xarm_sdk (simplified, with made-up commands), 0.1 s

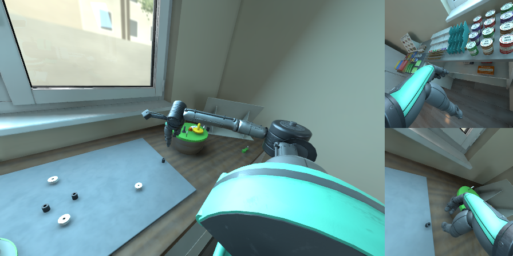R 470 -525 122, 2 -5 -100, 64 -77 5, 28, tips 15 25 124, 24 68 125, 6 68 125, -10 40 66, -22 39 59. L 389 429 212, 0 0 -100, -86 -51 0, 96, tips 15 12 123, 21 -106 124, 4 -106 125, -13 -107 122, -28 -104 102. Base. Head -59 20. Camera 140 -80 478, 40 -81 -44, -84 -51 17
right.set_servo_cartesian([469.8, -524.8, 121.6, 177.1, 0.9, 39.8])
right.set_gripper_position(246)
right.move_thumb(14.7, 25.4, 123.8)
right.move_index(23.8, 68.1, 125.5)
right.move_middle(6.0, 68.2, 125.1)
right.move_ring(-9.5, 39.9, 65.6)
right.move_little(-21.6, 39.3, 59.1)
left.set_servo_cartesian([388.8, 428.5, 212.2, 179.9, -0.2, -59.6])
left.set_gripper_position(850)
left.move_thumb(15.1, 12.0, 123.1)
left.move_index(21.1, -105.7, 124.2)
left.move_middle(4.0, -106.2, 125.3)
left.move_ring(-12.5, -106.9, 121.5)
left.move_little(-28.1, -104.4, 102.2)
base.move(0.0, 0.0, 0.0)
head.move(-59.3, 20.3)

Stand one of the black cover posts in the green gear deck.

right.set_servo_cartesian([471.3, -516.0, 91.3, 177.4, 0.8, 40.1])
right.set_gripper_position(248)
right.move_thumb(14.8, 25.2, 123.8)
right.move_ring(-9.6, 39.9, 64.9)
right.move_little(-21.6, 39.8, 58.9)
base.move(0.0, 0.1, 0.0)
head.move(-59.1, 20.3)
